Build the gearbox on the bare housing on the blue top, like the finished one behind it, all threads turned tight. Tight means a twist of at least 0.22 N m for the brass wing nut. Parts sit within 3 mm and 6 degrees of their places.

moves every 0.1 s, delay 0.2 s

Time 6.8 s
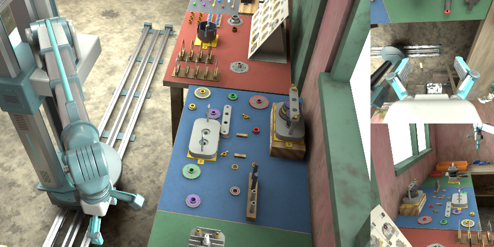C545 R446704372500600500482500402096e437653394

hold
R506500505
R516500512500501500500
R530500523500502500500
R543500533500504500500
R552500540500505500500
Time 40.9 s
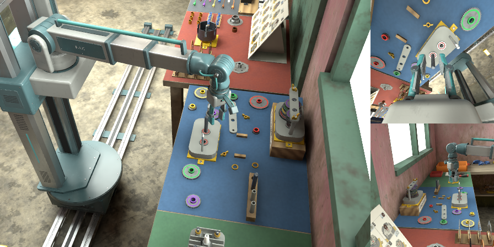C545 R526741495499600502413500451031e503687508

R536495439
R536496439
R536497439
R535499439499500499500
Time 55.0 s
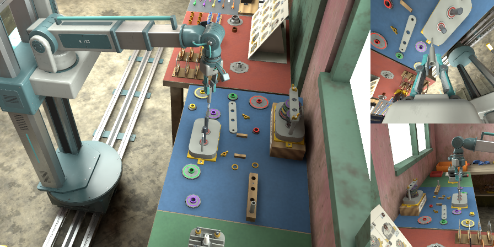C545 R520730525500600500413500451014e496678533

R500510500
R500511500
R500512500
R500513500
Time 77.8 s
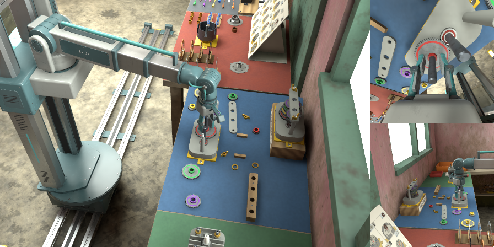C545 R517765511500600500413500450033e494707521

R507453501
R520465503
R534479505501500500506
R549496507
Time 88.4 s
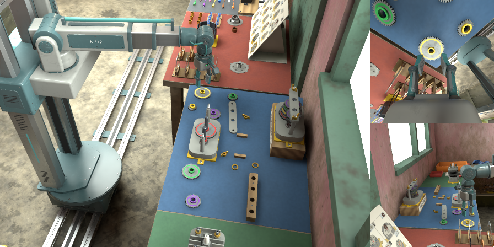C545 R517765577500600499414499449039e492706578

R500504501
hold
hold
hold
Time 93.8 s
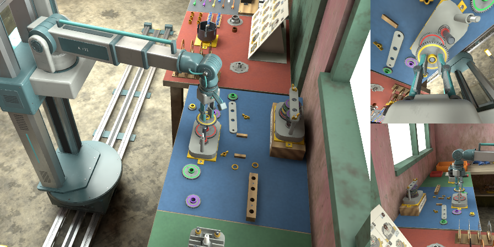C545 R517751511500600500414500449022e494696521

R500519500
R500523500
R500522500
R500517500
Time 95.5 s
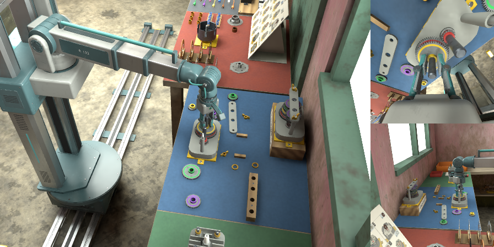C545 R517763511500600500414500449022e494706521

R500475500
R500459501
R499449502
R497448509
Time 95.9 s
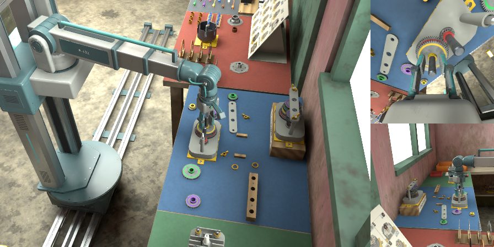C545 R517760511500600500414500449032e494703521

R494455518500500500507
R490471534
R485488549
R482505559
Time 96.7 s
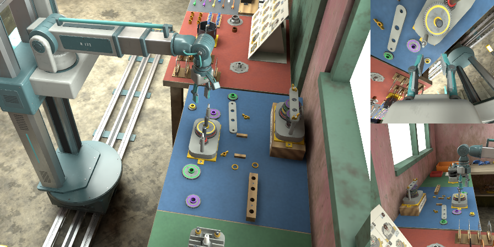C545 R511743531500600500414500449039e488689539

R486549545
R490548531
R494542519
R497530509
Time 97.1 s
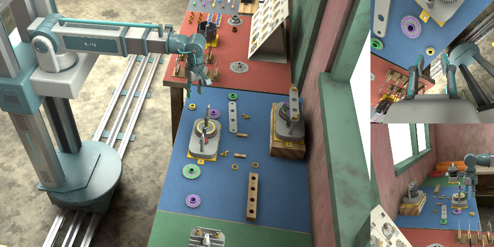C545 R506756549500600499414500449039e482700555

R499519504
hold
hold
hold
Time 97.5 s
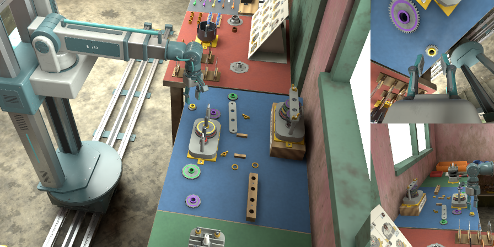C545 R505768554500600500414500449039e480710559

hold
R500507500
R500513500
R500518500
R500517500
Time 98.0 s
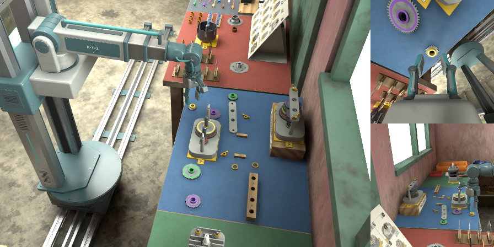C545 R505769554500600500414500449039e480711559

R500514500
R500511500
R500507500
R500504500500500500470
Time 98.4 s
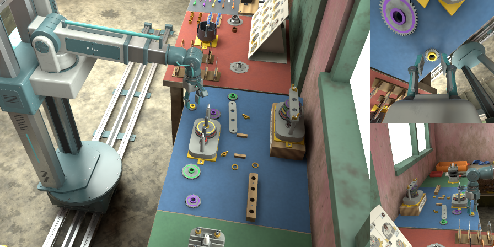C545 R505775554500600500414500449039e480715559

hold
hold
hold
hold
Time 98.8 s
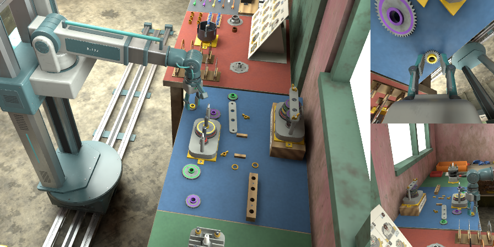C545 R505777554500600500414500449033e480717559

hold
hold
R500488500
R501475498
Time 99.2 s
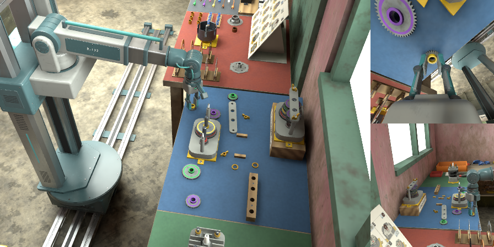C545 R505777554500600500414500449022e480717559

R502457493500501500500
R502445486500502500500
R504440475500503500500
R506441465500503500500
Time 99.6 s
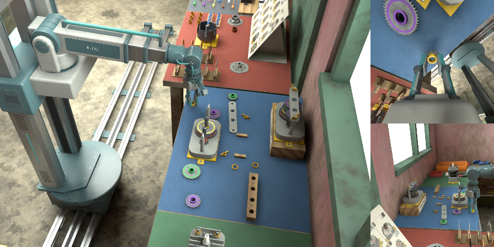C545 R505770554500600500414500449022e480711558

R508449454500503500500
R510457446500503501500
R511466439500504501500
R512473435
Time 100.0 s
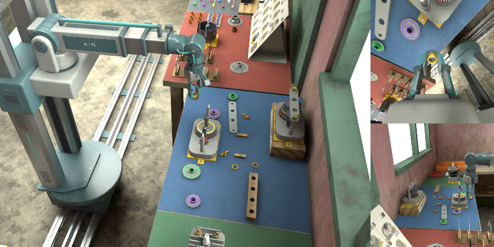C545 R506751544500600500412501452022e482696550

R513479432499504500500
R513484431
R512491432499503500500
R511499436500503500500
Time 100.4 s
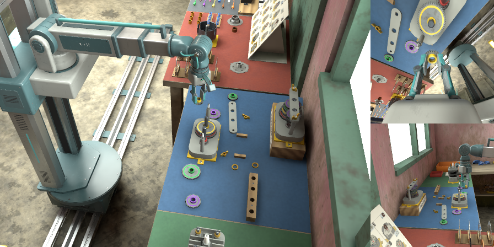C545 R510741523500600501411500455022e487687532

R509508449
R506515465
R504516481
R501512491
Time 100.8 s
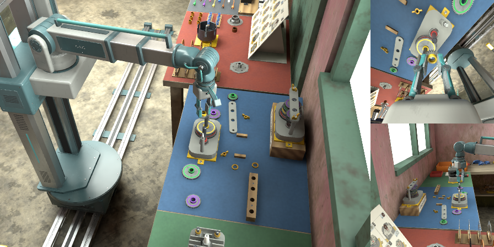C545 R513739502500600501409500459022e491685513

hold
R500503499
hold
hold
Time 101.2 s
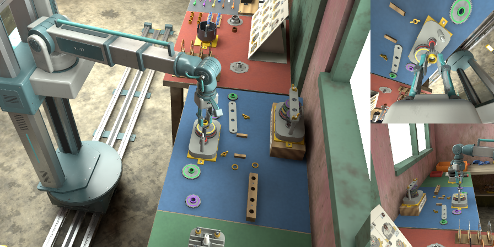C545 R514744497500600500409500459022e492689509

hold
R500504500500501500500
R500508500
R500511500
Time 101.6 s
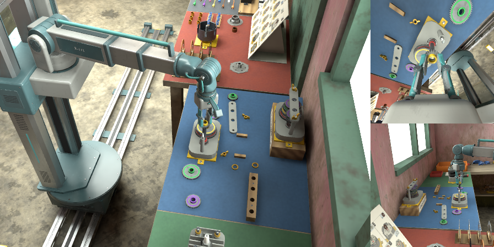C545 R514744497500600500409500459022e492689509

R500511500
R500511501
R500511501
R500512500
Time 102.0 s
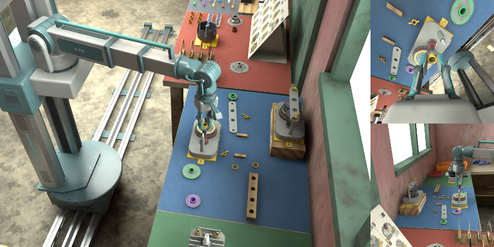C545 R514748497500600500409500460022e492692509

R500513500
R500514500
R500514500
R500517500
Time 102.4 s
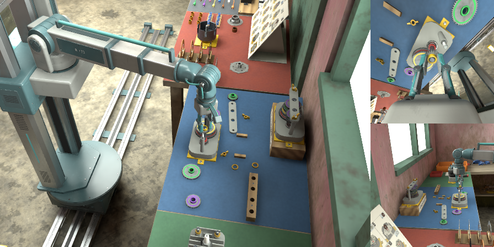C545 R514752497500600500409500460022e492695509

R500520500
R500523500
R500523500
R500518500
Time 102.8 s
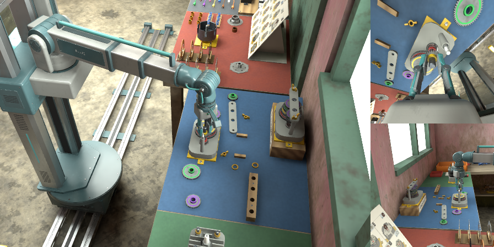C545 R514758497500600500409500460022e492700509

R500512500
hold
R500502500
hold
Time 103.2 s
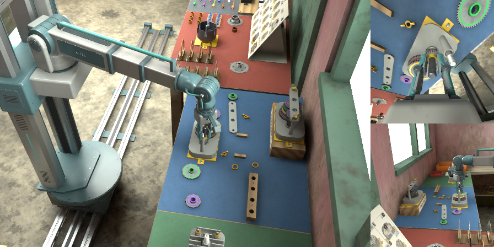C545 R514763497500600500409500460022e492706509

hold
R500500500
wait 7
R500501500500500500511
R500502500
hold
R500500500
R500490500
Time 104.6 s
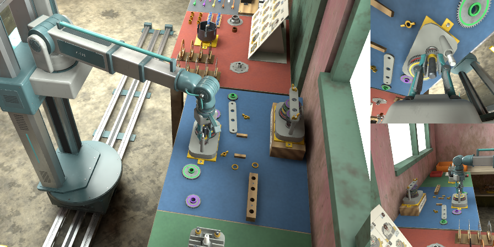C545 R514763497500600500409500460022e492706509

R500477500
R500463500
R500453499
R497451494
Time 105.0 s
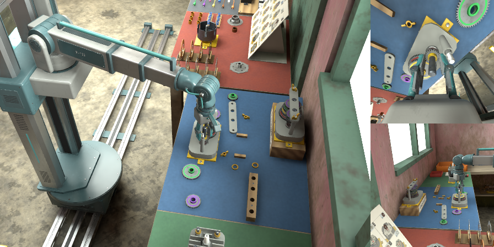C545 R514761497500600500409500460033e492704509

R494454485500500500506
R488465471
R483478457
R478495447
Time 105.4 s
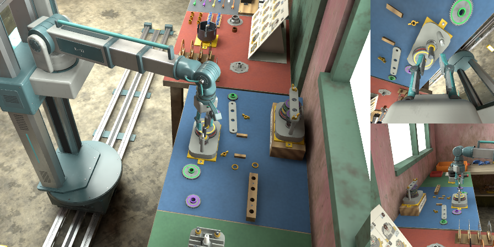C545 R513745495500600500409500460033e492691507

R477510444
R479528449
R483543458
R488554470
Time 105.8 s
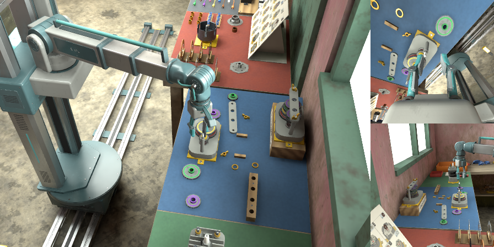C545 R507741480500600501409500460039e487687494

R492558480
R495551489
R497541495
R499527498
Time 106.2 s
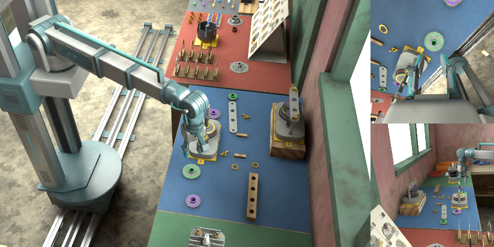C545 R502757468500600501409500460039e483700484

R500516500
R500508500
hold
hold
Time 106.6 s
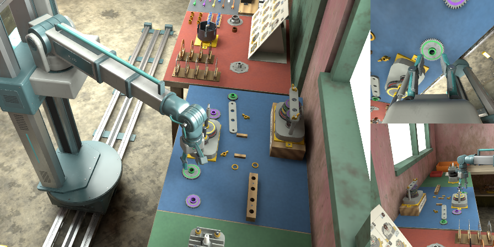C545 R501768467500600500409500460039e482710483

hold
R500506500
R500512500
R500517500
R500518500
